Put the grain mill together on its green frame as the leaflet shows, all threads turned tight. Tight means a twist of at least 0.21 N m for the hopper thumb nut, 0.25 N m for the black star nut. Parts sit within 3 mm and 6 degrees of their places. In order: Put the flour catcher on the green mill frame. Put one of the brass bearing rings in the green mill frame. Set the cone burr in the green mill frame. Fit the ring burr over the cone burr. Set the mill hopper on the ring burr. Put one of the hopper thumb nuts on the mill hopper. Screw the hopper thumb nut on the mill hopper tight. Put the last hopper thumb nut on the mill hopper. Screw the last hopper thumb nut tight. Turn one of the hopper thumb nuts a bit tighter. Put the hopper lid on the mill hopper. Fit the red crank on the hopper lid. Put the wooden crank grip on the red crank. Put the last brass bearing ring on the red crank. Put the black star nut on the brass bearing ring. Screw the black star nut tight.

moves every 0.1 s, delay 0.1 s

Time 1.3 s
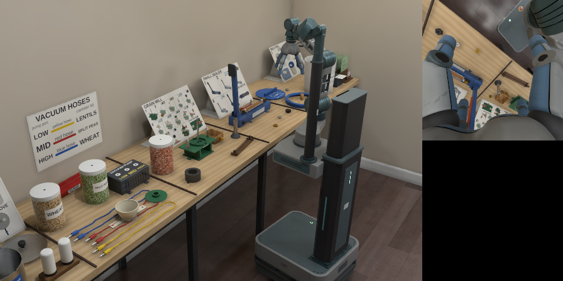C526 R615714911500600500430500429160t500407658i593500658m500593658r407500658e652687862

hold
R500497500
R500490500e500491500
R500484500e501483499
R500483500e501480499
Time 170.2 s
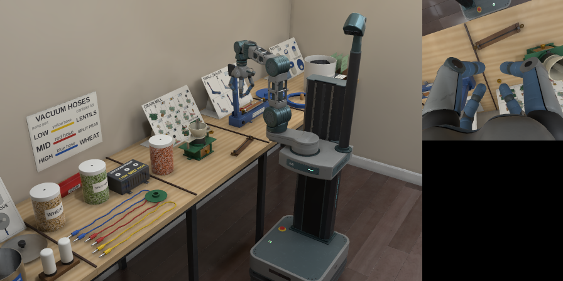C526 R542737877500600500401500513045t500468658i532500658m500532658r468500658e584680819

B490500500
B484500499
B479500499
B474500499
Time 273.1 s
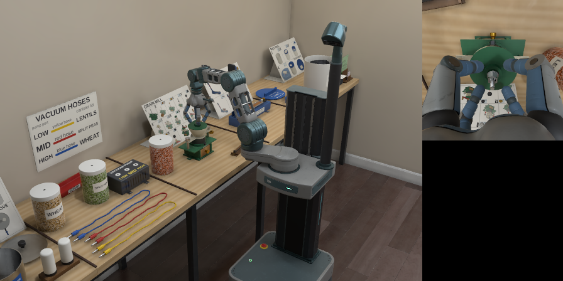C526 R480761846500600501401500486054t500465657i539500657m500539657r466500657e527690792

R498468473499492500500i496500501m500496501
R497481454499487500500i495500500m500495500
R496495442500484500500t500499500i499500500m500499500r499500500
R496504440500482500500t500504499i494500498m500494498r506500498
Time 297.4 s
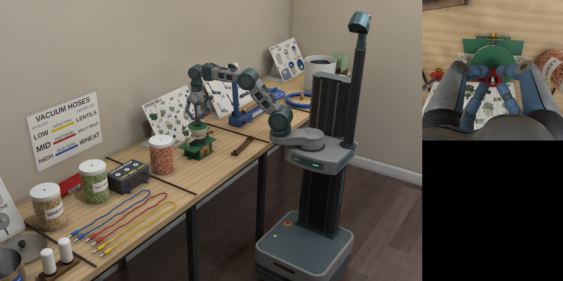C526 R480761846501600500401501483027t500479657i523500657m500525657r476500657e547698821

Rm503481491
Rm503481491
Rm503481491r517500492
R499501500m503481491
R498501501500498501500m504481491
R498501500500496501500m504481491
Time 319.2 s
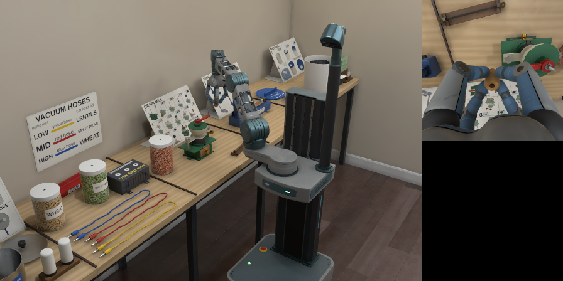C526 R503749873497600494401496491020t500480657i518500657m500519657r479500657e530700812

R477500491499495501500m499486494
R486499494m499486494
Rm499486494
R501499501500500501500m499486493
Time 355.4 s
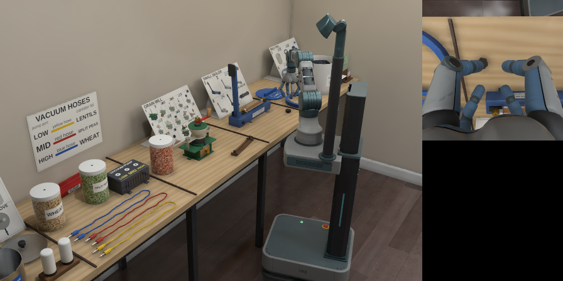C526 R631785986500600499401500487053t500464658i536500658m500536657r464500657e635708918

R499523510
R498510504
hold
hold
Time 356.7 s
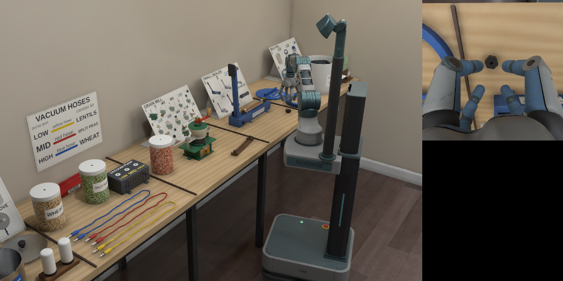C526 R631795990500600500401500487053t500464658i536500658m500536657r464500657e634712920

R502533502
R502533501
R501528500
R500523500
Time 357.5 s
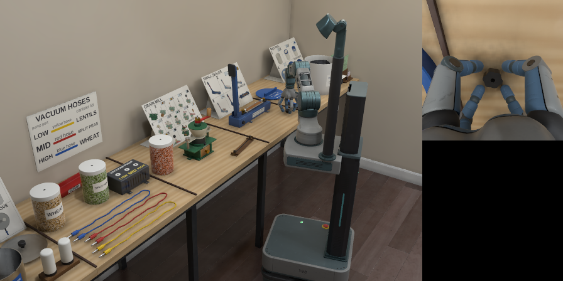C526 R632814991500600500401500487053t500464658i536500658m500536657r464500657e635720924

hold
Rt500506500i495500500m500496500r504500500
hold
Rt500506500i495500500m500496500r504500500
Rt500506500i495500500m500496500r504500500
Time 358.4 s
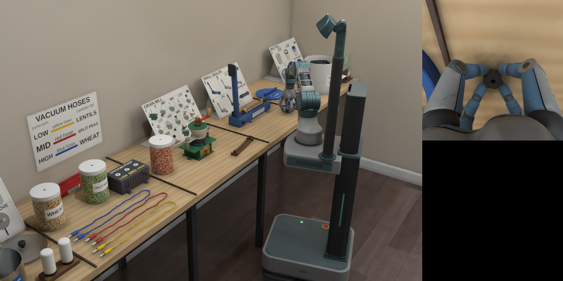C526 R632814991500600500401500487034t500476658i527500658m500529657r471500657e635720924

Rt500499500i495500500m500501500r504500500
Rt500501499i498500499m500498499r501500499
Rt500506497i491500496m500491497r508500497
Rt500511495i485500493m500484494r514500494
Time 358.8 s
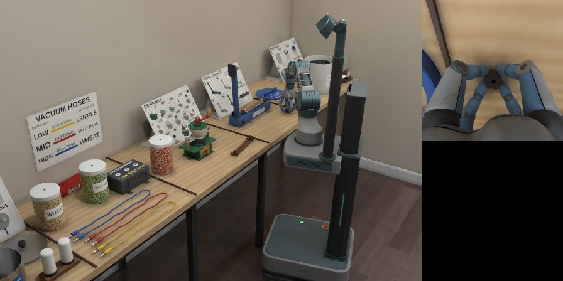C526 R632814991500600500401500487033t500476658i525500658m500529657r473500657e635720924

Rt500513494i481500491m500481492r518500492
hold
hold
R500489500e504497498
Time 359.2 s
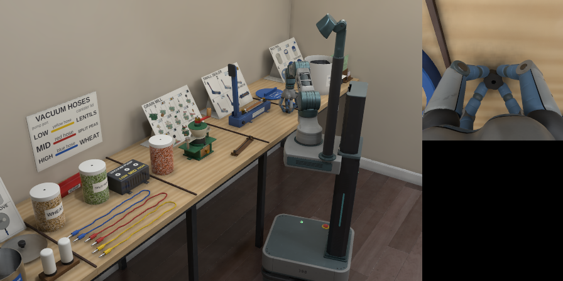C526 R632814991500600500401500487030t500478657i524500657m500527657r475500657e635720924

R499476500
R500463497500499500500
R498456491500497500500
R495454475500493500500
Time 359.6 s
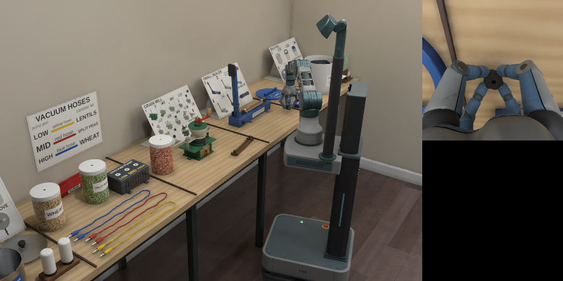C526 R632803990500600500401500486030t500478657i524500657m500527657r475500657e636713920

R493457459500489500500
R492462448499486500500
R491466444499485500500
R491467443499485500500
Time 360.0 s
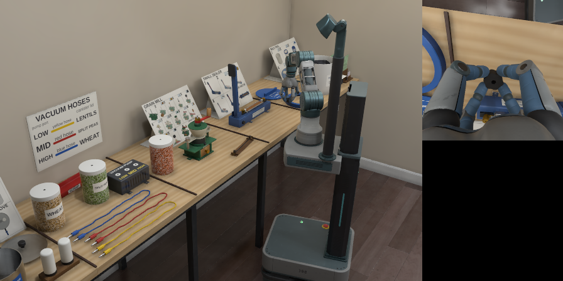C526 R628785972500600501405500470030t500478657i524500657m500527657r475500657e637693902

R490467443499485500500
R490467444499485500500
R490468444498485500500e512483447
R490468443498484500500
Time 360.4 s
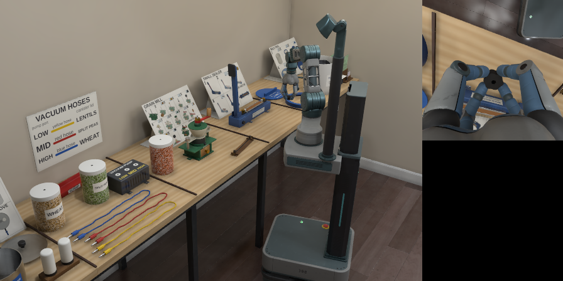C526 R624772949500600502413501450030t500478657i524500657m500527657r475500657e640683878

R491467443498484500500
R488468444499484500500
R484470445499484500500
R473475449498484500500
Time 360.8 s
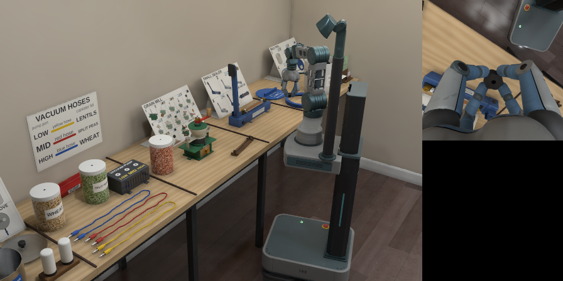C526 R620758925500600502427501432030t500478657i524500657m500527657r475500657e647681855

R461482455498483500500
R449491463498483500500
R442497469499484500500
R439500472499485500500
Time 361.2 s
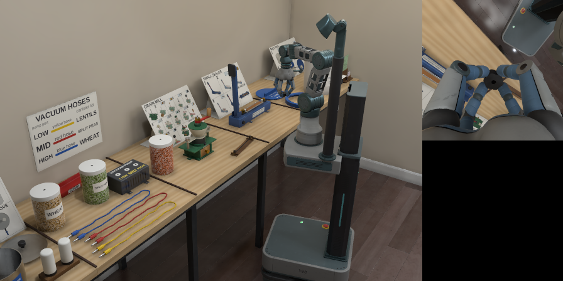C526 R603752907500600501445501416030t500478657i524500657m500527657r475500657e648683851

R439500473499485500500
R441500470499484500500
R443500466499484501500
R449500459499484501500
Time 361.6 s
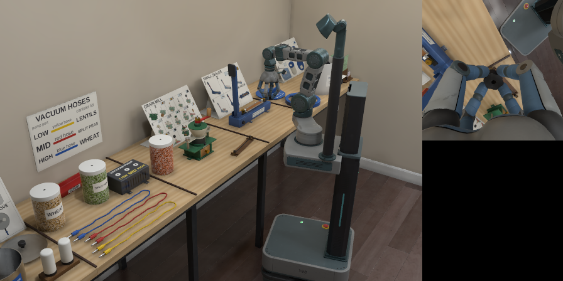C526 R578752895501600500465501406030t500478657i524500657m500527657r475500657e638682857

R455499453500485501500
R459499448500485501500
R462500446500485500500
R463500446499484500500
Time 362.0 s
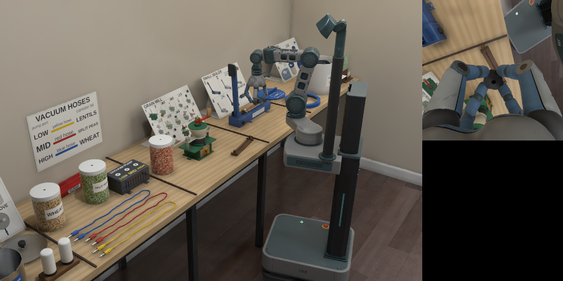C526 R560752875500600501487501401030t500478657i524500657m500527657r475500657e629682859

R462500447499484501500
R456500454499484501500
R449500463499484500500
R441500477499484500500
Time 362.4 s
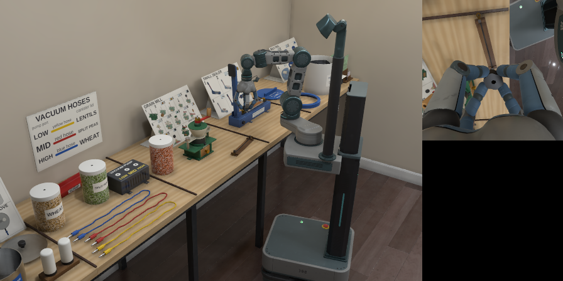C526 R543752854500600500510500401030t500478657i524500657m500527657r475500657e611681857

R437500488500484501500
R435501496500485501500
R434501498500485501500t500511495
R434500499500485501500
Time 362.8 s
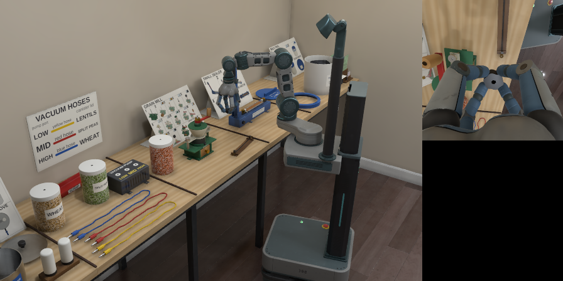C526 R516752848501600500533500405030t500478657i524500657m500527657r475500657e584684852

R435500499500485501500
R440500499500487501500
R447501499500488501500
R458500499500490502500
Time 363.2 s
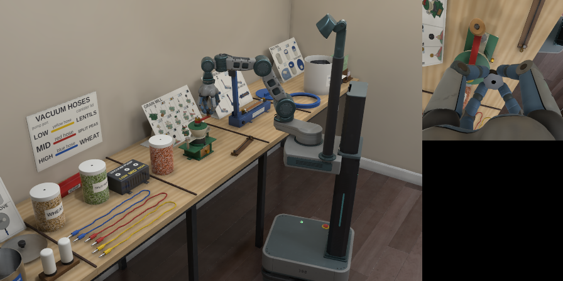C526 R490752847501600500551499414030t500478657i524500657m500527657r475500657e559694847

R470500500500493502500e469524497
R484499501500497501500e483516500
hold
R499499502
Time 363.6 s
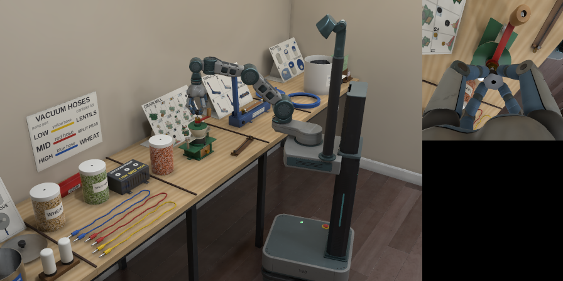C526 R479752847501600500559500419030t500478657i524500657m500527657r475500657e550701846

hold
hold
R500501501
R500503502500499501500
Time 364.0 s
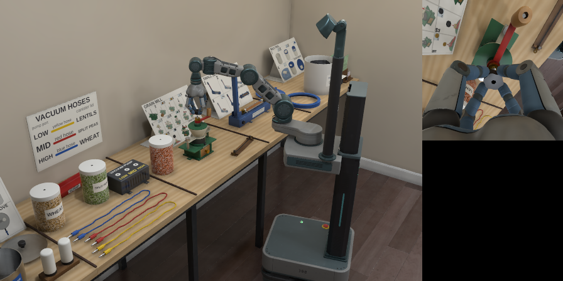C526 R479752847500600500558500419030t500478657i524500657m500527657r475500657e550701846

R500505502
R501505501
R500505500
R500505499e501497497
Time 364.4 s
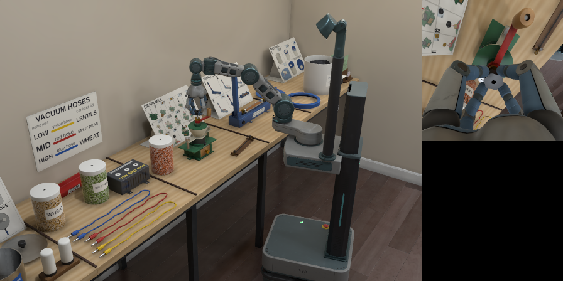C526 R479754847499600500559500419030t500478657i524500657m500527657r475500657e551700847

R500505500e501496496
R500500500e500501501
hold
R500500501
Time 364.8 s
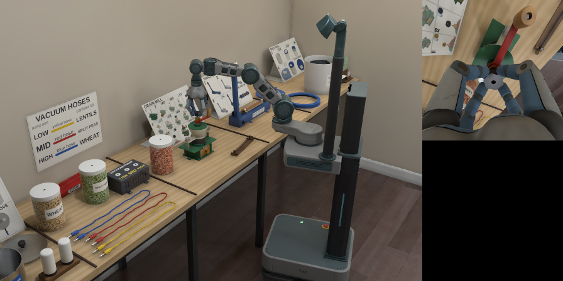C526 R479754847499600500559500419030t500478657i524500657m500527657r475500657e551700847

hold
hold
hold
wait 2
R500501500500501499500
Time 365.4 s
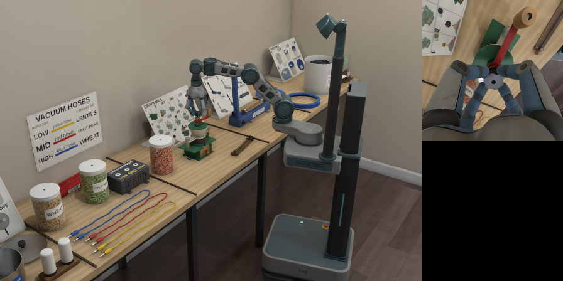C526 R479754847499600500559500419030t500478657i524500657m500527657r475500657e551700847

R499501499
R499502498
R500502498t500510496i482500491m500481492
R501501498
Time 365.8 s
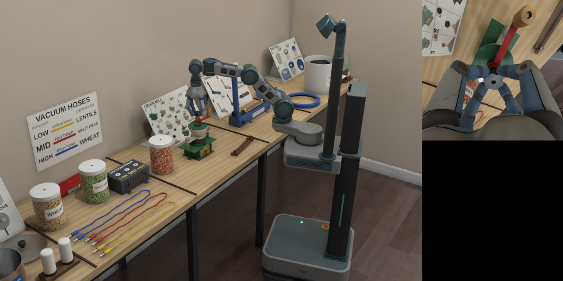C526 R479755847500600500558500419030t500478657i524500657m500527657r475500657e550701846

R501501499
R502500500
R502501501
hold
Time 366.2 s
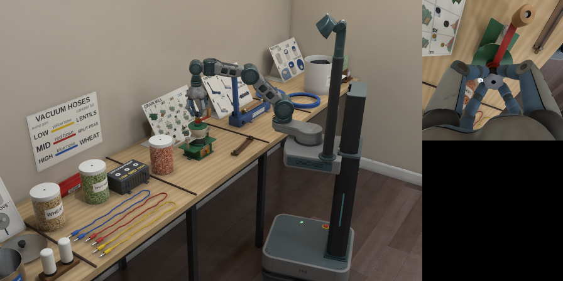C526 R480755847500600500558500419030t500478657i524500657m500527657r475500657e551700847

R501502502
R500502502
hold
R499501500
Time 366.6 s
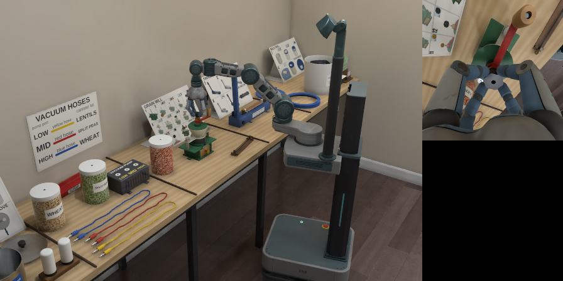C526 R480756847500600500558500419030t500478657i524500657m500527657r475500657e551700847

R500501499
hold
hold
hold
R499500500
